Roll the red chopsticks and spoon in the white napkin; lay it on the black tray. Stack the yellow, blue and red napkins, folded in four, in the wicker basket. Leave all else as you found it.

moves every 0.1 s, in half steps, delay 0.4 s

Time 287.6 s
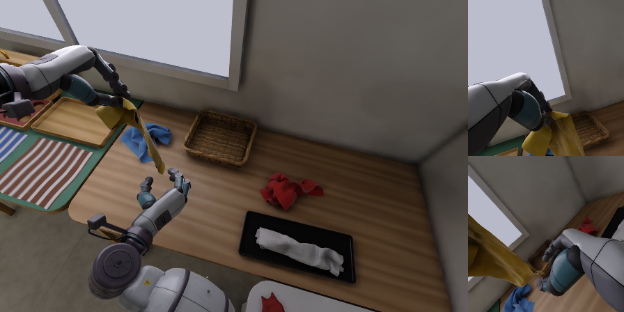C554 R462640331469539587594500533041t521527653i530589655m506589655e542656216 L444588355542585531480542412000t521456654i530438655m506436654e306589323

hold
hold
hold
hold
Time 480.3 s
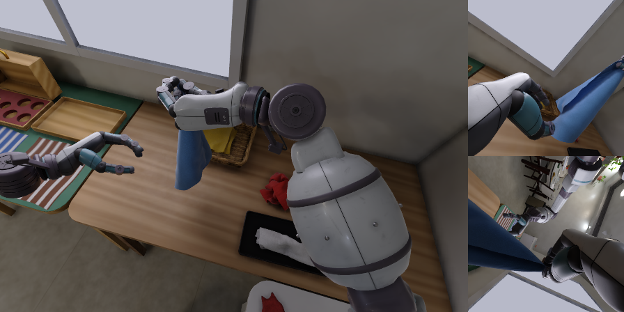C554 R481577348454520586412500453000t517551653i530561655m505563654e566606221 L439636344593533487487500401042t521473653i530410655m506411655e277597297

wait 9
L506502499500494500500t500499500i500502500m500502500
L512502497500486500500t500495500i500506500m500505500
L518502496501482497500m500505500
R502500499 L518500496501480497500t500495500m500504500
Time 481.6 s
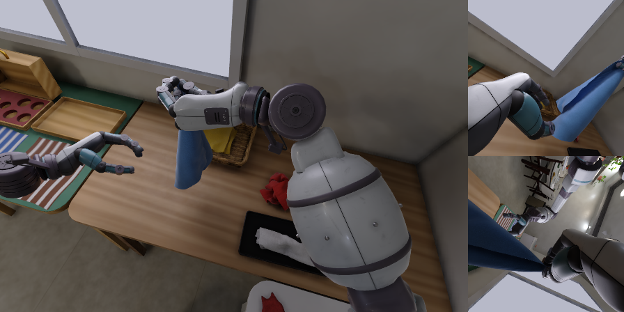C554 R481577348454520586412500453000t517551653i530561655m505563654e566606221 L439636344593533487486500401042t521473653i530410655m506411655e277597297

L518502496499478498500t500497499i500503499e526524524
L521502496500478500500t499500500i500501500
L523502495502478499500t500499500
L525504494501476497500
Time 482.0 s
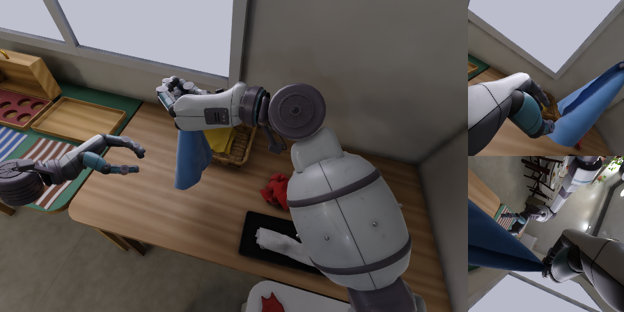C554 R481577348454520586412500453000t517551653i530561655m505563654e566606221 L442636344595532496496500400033t522469653i530416655m506415655e279600299

L526504496501474497500
L526502496499474498500
L526502496499476498500e561562523
L526504496502476499500t500501500e562576516
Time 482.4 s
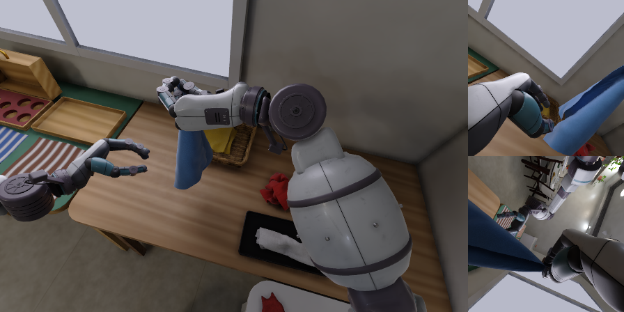C554 R481577348454520586412500453000t517551653i530561655m505563654e566607221 L446637344594532512512501401030t521467653i530417655m506417655e285607304

L525504494502476499500e564586508
L523504495499476498500e567588501
L521502496499478498500e565586495
L521504496501480497500e565584491
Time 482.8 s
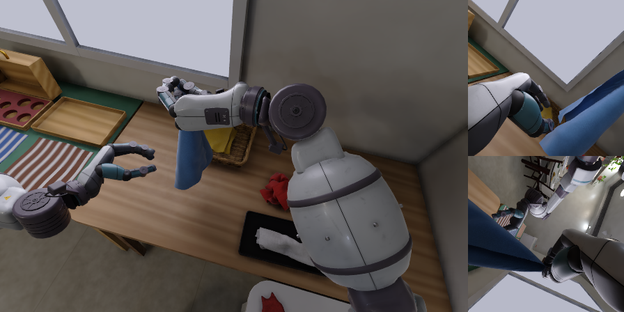C554 R481577348454520586412500453000t517551653i530561655m505563654e566606221 L451637343591530528530500405029t521467653i530417655m506417655e296618309

L521504499502480499500e564570493
L518504498502482499500e559550501
L512502500e538526500
L506502499499496498500e514512500
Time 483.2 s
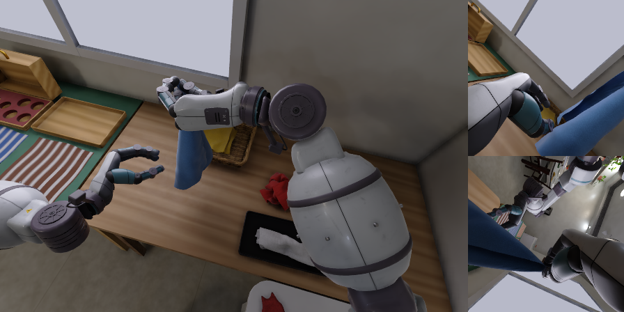C554 R481577348454520586412500453000t517551653i530561655m505563654e566606221 L455638343585530542544500410030t521467653i530417655m506417655e309635310

L500498500
L499500498500500500500
hold
L504500502
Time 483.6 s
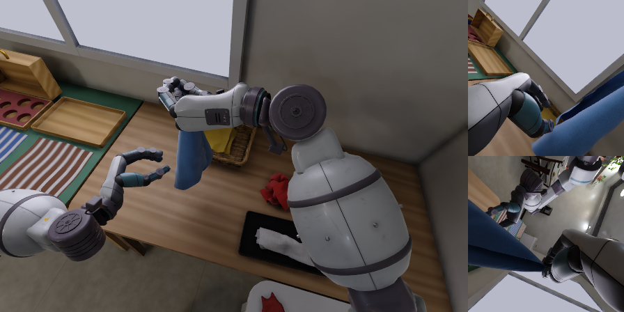C554 R481577348454520586412500453000t517551653i530561655m505563654e566607221 L458638343581529551553500415030t521467653i530417655m506417655e320646309

L511504507
L518506510
L520506513
L523506514
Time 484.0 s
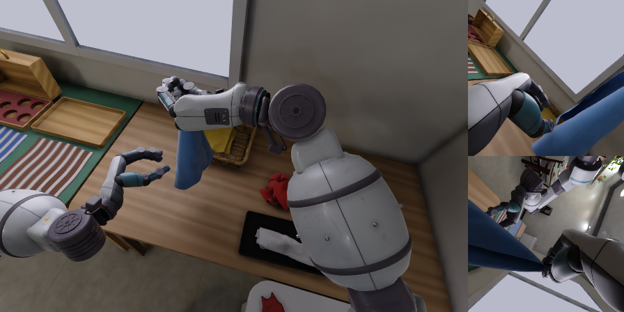C554 R481577348454520586412500453000t517551653i530561655m505563654e566606221 L458638343581529551553500415030t521467653i530417655m506417655e320646310

L523506514e525526491
L524506516e527534486
L526508515
L527508516
